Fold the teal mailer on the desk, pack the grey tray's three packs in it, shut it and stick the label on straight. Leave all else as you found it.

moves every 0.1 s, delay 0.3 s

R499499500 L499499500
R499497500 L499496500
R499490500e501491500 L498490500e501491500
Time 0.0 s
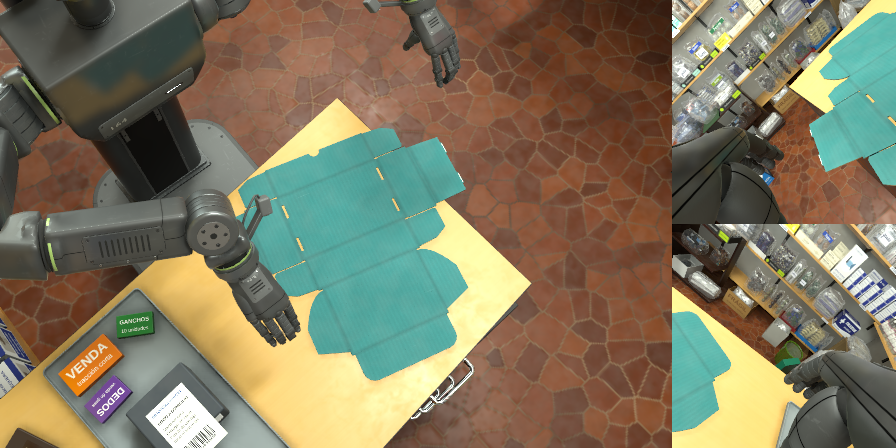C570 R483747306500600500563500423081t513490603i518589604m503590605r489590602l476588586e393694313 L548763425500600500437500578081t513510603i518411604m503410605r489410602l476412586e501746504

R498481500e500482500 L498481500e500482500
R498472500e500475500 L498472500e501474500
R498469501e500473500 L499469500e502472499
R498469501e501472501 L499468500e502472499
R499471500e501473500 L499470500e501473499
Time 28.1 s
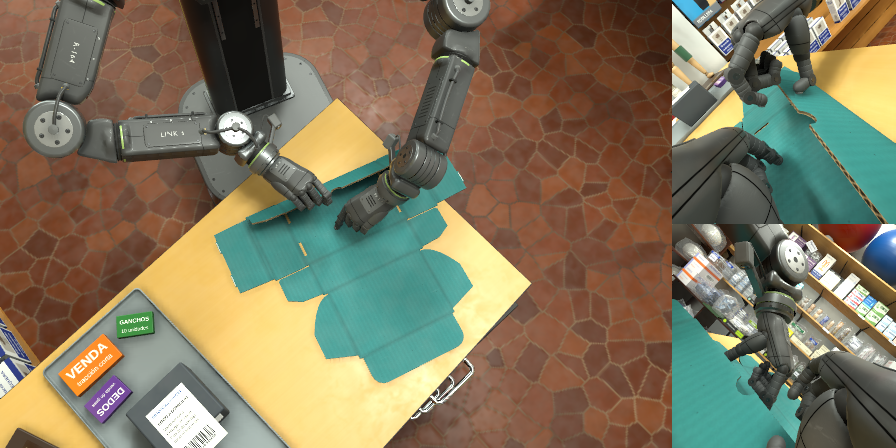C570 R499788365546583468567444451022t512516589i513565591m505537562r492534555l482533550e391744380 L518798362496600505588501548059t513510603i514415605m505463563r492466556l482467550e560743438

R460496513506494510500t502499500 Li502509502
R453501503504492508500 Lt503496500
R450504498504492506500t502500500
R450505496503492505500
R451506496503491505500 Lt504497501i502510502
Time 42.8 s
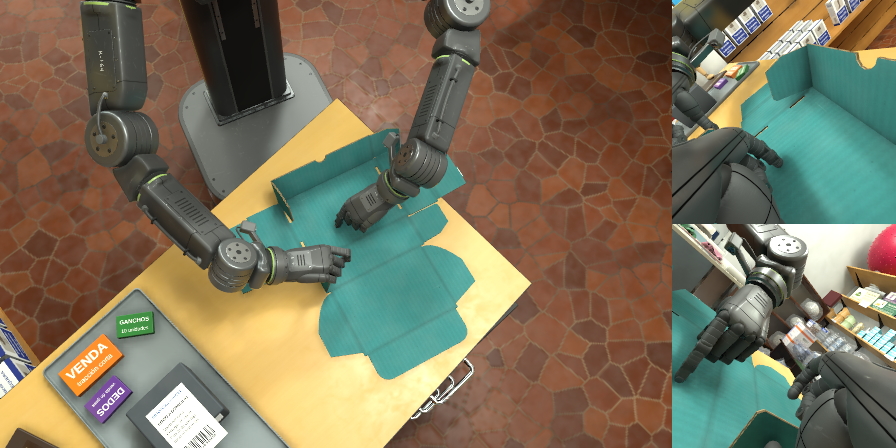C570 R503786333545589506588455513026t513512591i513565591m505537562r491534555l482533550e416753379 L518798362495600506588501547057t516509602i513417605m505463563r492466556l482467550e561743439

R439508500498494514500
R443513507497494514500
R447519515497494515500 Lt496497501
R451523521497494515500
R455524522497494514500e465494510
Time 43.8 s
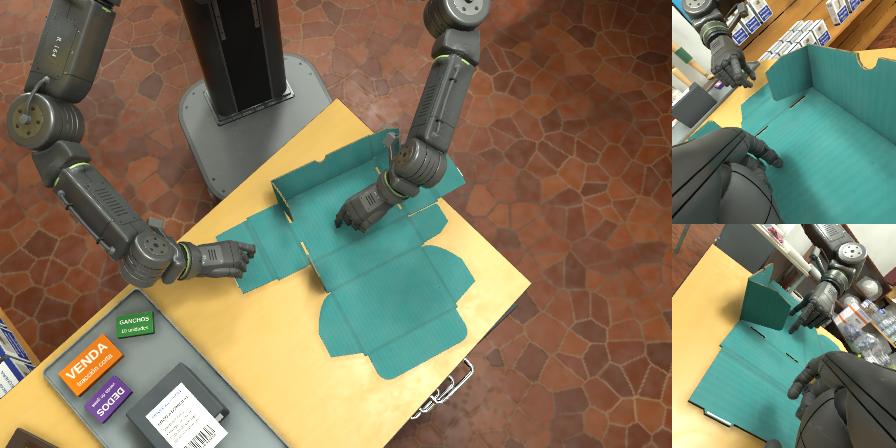C570 R459795338515599503595485527025t513513591i513565591m505537562r491534555l482533550e386747383 L518798362495600506588502547057t515509602i513418605m505463563r492466556l482467550e561743439

Lt495497500
Li500506501
hold
Li501505501
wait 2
Lt494497500i500505501
hold
Li500504500
R501501499
R504507500500499500500 Li500504501
R507514501500498500500 Lt494497500i500505501
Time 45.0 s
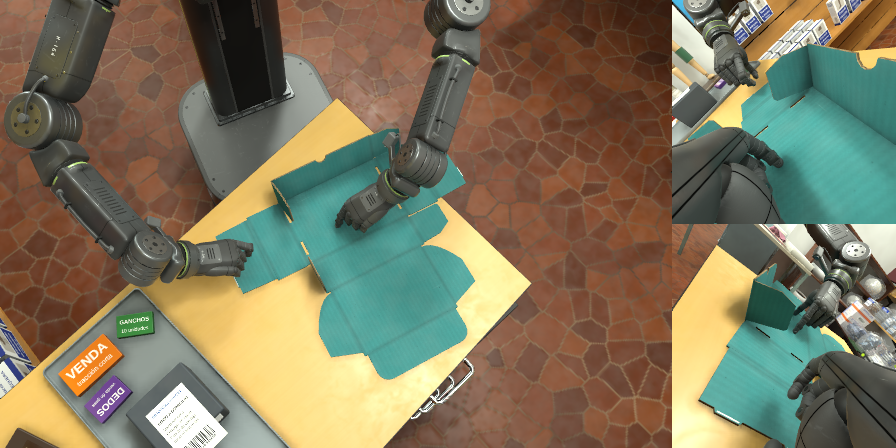C570 R458795338513599504595486527025t513513591i513565591m505537562r491534555l482533550e385747383 L518798362495600506588501548057t515509602i513417606m505463563r492466556l482467550e561743439

R509517502500497501500
R508515502499498502500 Li500506501
R509510503
R510505504 Li501507502
R510503505500500499500
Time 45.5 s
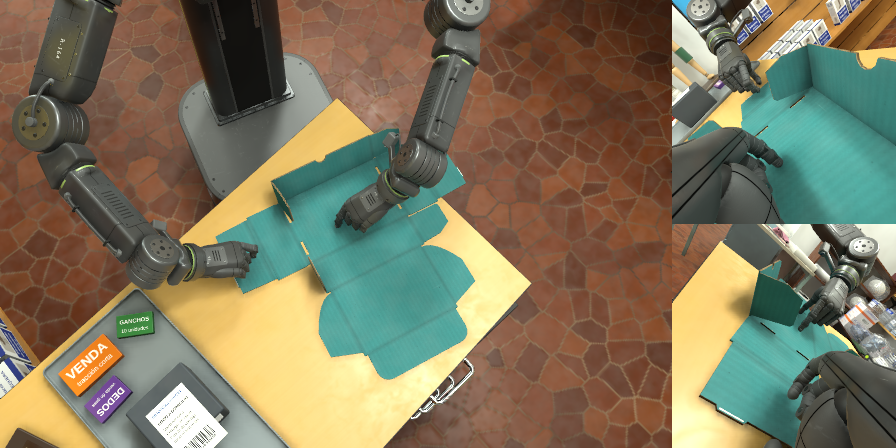C570 R460799338513599504595486529025t513513591i513565591m505537562r491534555l482533550e387748383 L518798362495600506588501547056t514509602i513417605m505463563r492466556l482467550e561743439

R508503503501500496500 Li501508502
R505501502503500491500
R504500502505500486500t501502500
R503496502506500482500 Li501506501
R503492502507500480500t501504499 Li501505501
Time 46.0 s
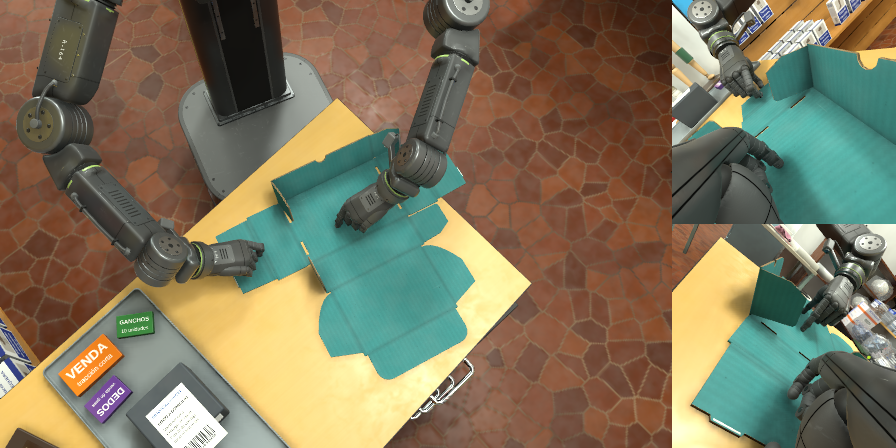C570 R463800339514599504594486530027t513511591i513565591m505537562r491534555l482533550e389749383 L518798362495600505588502547055t512509602i513418606m505463563r492466556l482467550e561743439

R505485503506500485500t501505499 Lt498497501
R508477504504500491500t501506498
R513467506 Li500504501
R517460509500500499500t502508497e494487495 Li500503500
R524458512t502508497e496485494 Lt500498500i500502500
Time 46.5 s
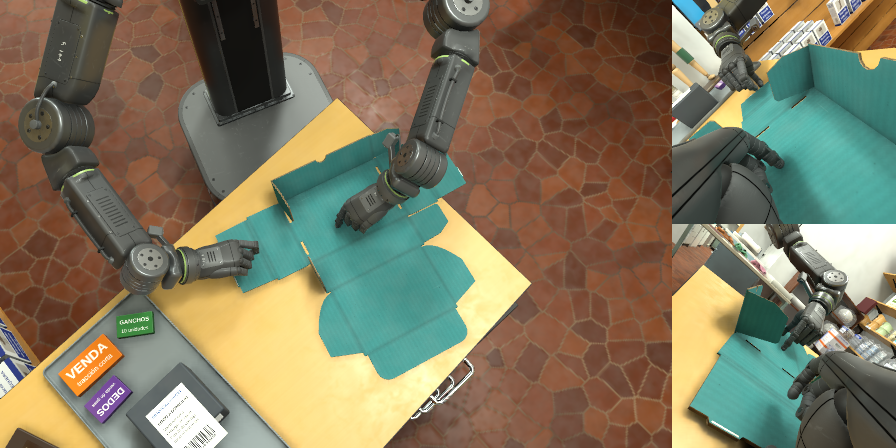C570 R463797340534593511589464528029t513509592i513565591m505537562r491534555l482533550e388753385 L518797362495600505588502547055t512509602i513419606m505463563r492466556l482467550e561743439

R529459515500500501500t501506498 Li500502500
R533463518t499500500 Lt501499500
R537468520t499497502 Lt501499500
R542477523t499496502 Lt502499500
R544486523 Li500504501
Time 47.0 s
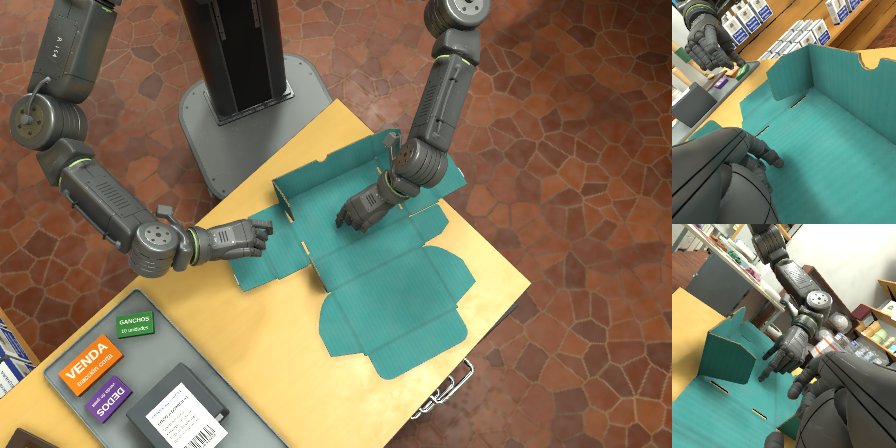C570 R472780344536593511588463528021t515517589i513565591m505537562r491534555l482533550e386748383 L518797362496600506588501547054t511507602i513418605m505463563r492466556l482467550e561743439

R524495512499500501500 Lt503499500
R495502497498500504500
R472505485498500506500 Lt504499501i500505501
R461506479498500508500e484488500
R459505478497500509500 Lt505499501
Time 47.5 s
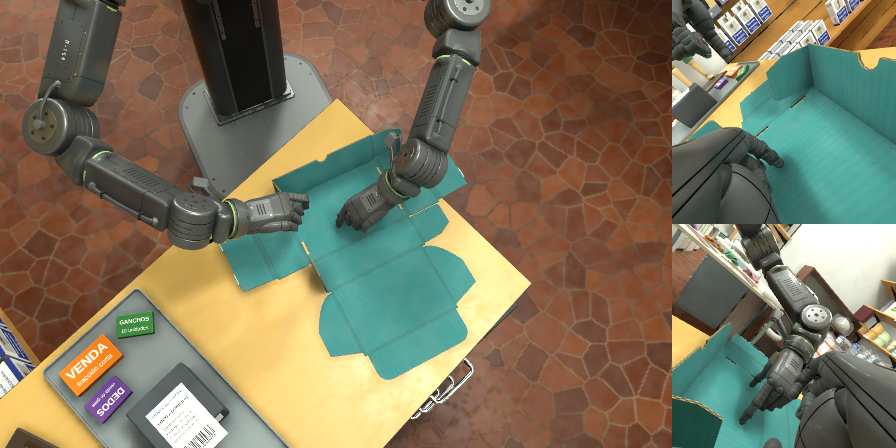C570 R487772352534593511589464528025t514513591i513565591m505537562r491534555l482533550e392747381 L518798362495600505588501547055t512507602i513418606m505463563r492466556l482467550e561743439

R460505478497500510500
R471503484497500508500
R484502491 Lt504499500
hold
R499501499500500501500 Li499504501
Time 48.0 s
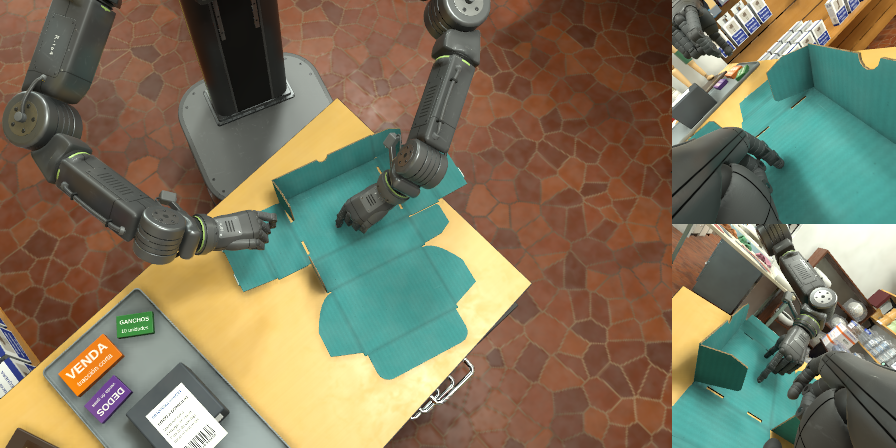C570 R470775343523597507593476529025t514513591i513565591m505537562r491534555l482533550e386743381 L518797362495600505588502547054t512508603i513419606m505463563r492466556l482467550e561743439

hold
hold
R500500500 Li499503500
hold
Li499502500
hold
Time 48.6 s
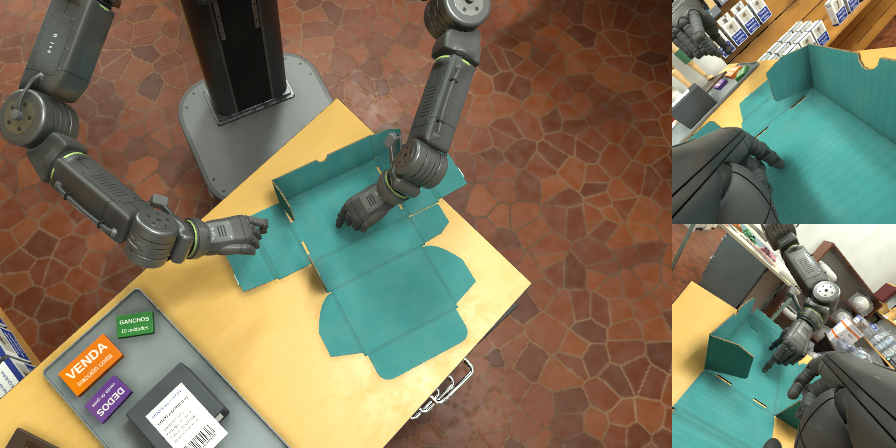C570 R468775342520598506593479529025t514513591i513565591m505537562r491534555l482533550e386742381 L518797362495600505588502547054t512508602i513419606m505463563r492466556l482467550e561743439

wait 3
R496493498500500501500
R492489495499500503500
R486504492499500504500
R482526491498501505500
R484542492499501504500
R489546494499501503500
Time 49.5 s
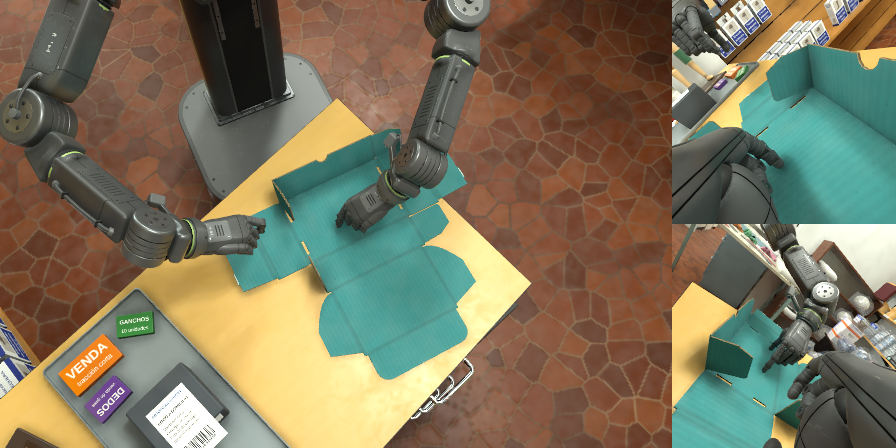C570 R467774342519598506593480529025t514513591i513565591m505537562r491534555l482533550e385741381 L518797362496600505589501547055t512508602i513418606m505463563r492466556l482467550e561743439

R494546497
R498543500e506512503 Li499503500
R499530500
R500515500
Li499504501
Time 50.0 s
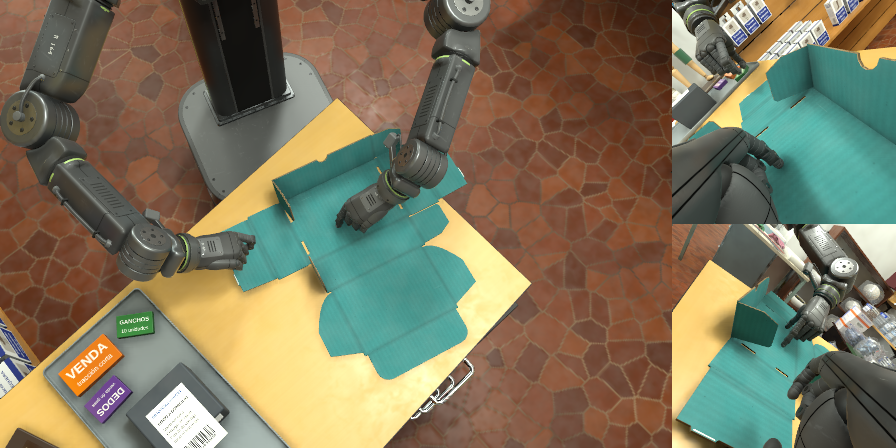C570 R461786338514599504595485529025t514513591i513565591m505537562r491534555l482533550e385745382 L518797362496600505589502547055t512508602i513418606m505463563r492466556l482467550e561743439

hold
Li500505501
hold
Li500505501
hold
Li499506501
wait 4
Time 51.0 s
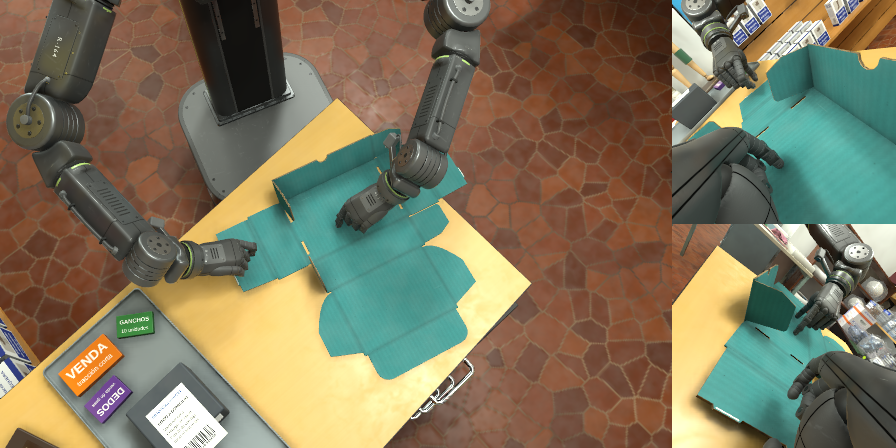C570 R460796338514599504595486529025t514513591i513565591m505537562r491534555l482533550e386747383 L518797362495600505589502546055t512508602i513419606m505463563r492466556l482467550e561743439

R502508501
R504515502500499501500
R505518502 Li500506501
R506515502499500502500
R508509503
R510505505
R510504506501500499500i500501501
R508503505502500496500
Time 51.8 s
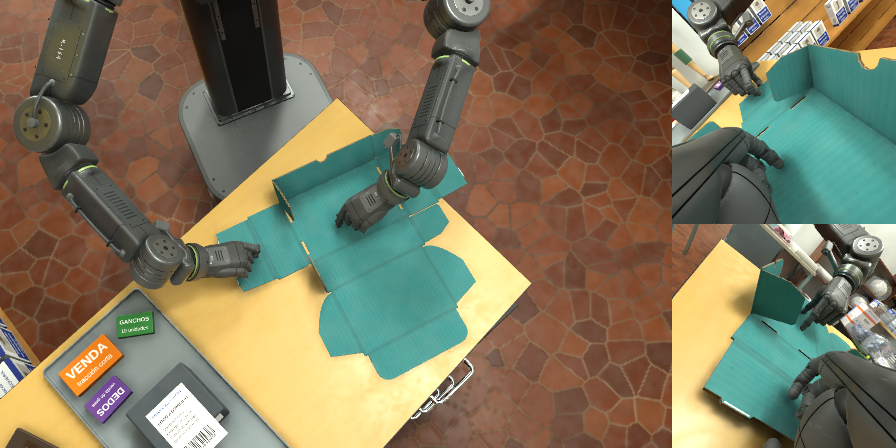C570 R461800339513599504595487529025t514513590i513565591m505537562r491534555l482533550e388749383 L518797362495600505589502546055t512508602i513419606m505463563r492466556l482467550e561743439

R506502504504500490500t500501500
R503499502505500485500
R500495500506500481500
R499490500506500481500
R501482501505500486500
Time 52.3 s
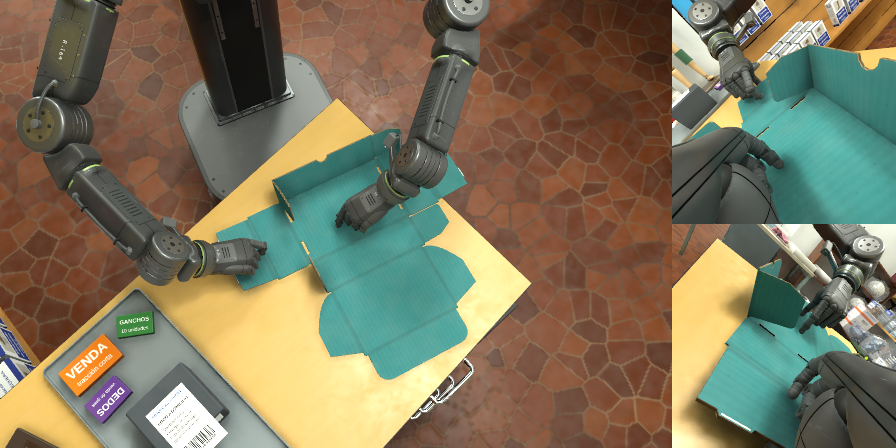C570 R464800340516599505594484529025t513513590i513566592m505537562r491534555l482533550e389750383 L518797362495600505588502547055t512508602i513419606m505463563r492466556l482467550e560743439

R504474503
R508465504
R513460506500500500500e494485494
R520457510e497484492
R527459514500500501500
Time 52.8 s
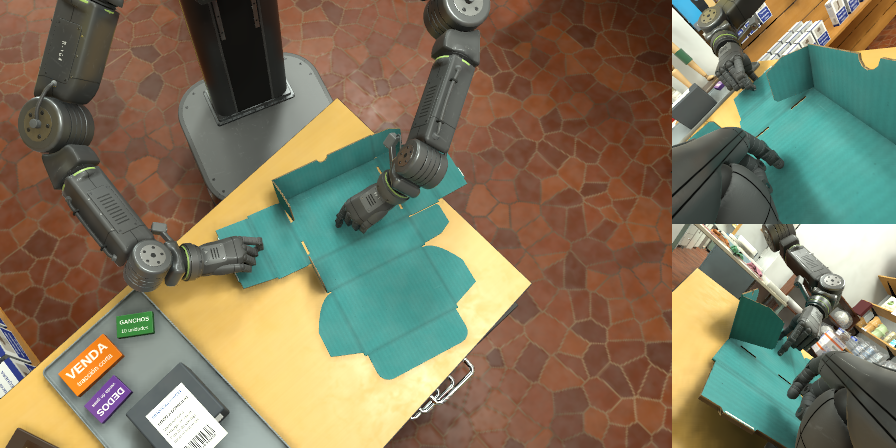C570 R466795341537592511588462527025t513513591i513566592m505537562r491534555l482533550e387753386 L518797362495600505588502547055t512508602i513419606m505463563r492466556l482467550e561743439

R533463518500499501500
R539470521
R544479523t501500500
R542488522500500500500
R518498510499500502500
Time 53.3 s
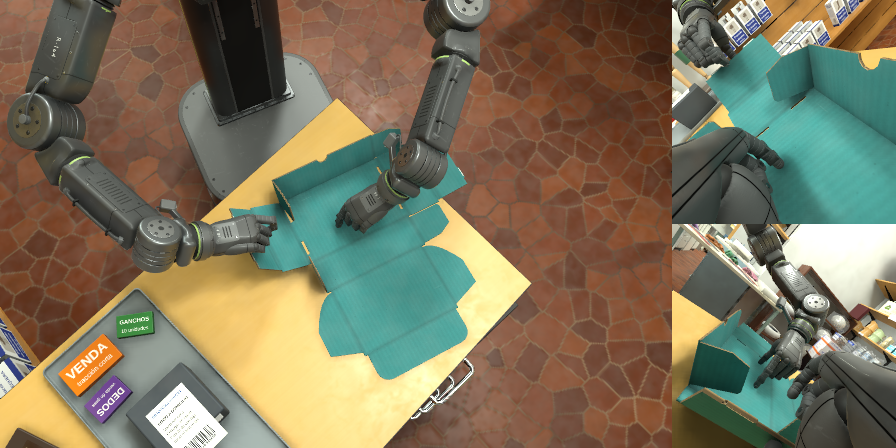C570 R474778345536593511589462527026t513513591i513566592m505537562r491534555l482533550e386747383 L518797362495600505588502547055t512508602i513419606m505463563r492466556l482467550e561743439

R490503495498500505500
R469506483498500507500e486489500
R461506479497501508500
R459506478497500509500
R462505479497500510500
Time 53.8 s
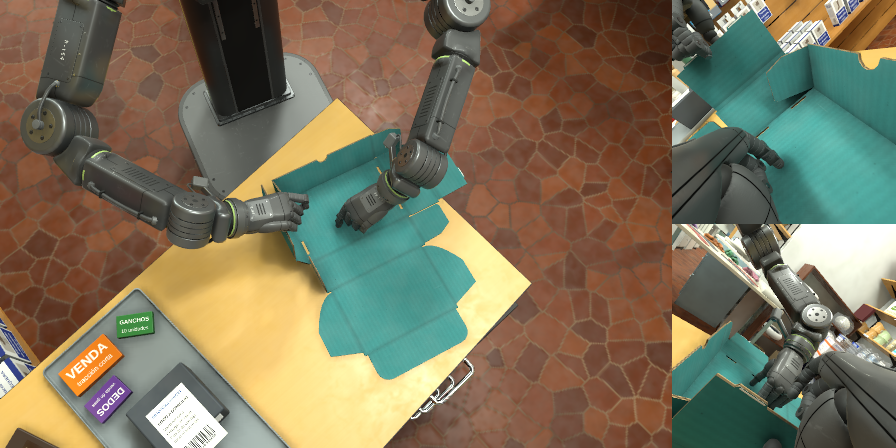C570 R485773351533594510589465528026t514513591i513566592m505537562r491534555l482533550e391746380 L518797362495600505588502547055t512508602i513419606m505463563r492466556l482467550e561743438

R473503485498500508500t500501500
hold
hold
Rt499500500
Li499506501
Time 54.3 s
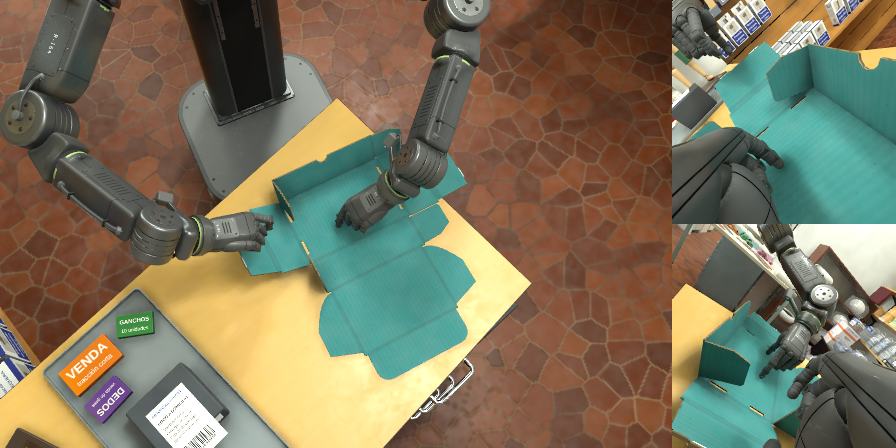C570 R469775343522597507593477529026t514513591i513566592m505537562r491534555l482533550e385742381 L518797362495600505588502547055t512508602i513419606m505463563r492466556l482467550e561743439

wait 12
Li500506501
hold
hold
hold
hold
hold
hold
hold
R503498501500500501500t500499500 L501508502t503498502
R516488510500500505500t500494501i499506502 L501491502t502493501i500506498
R531479520499500510500t499489508i499512509 L501470503t501489496i500510489
R545478528499499512500t500487512i500516513 L502451505500498499500i500507491e515475504
R553485531499498511500t500483511i500515509e540485483 L503444511498496500500t499495494i500500493e520472510
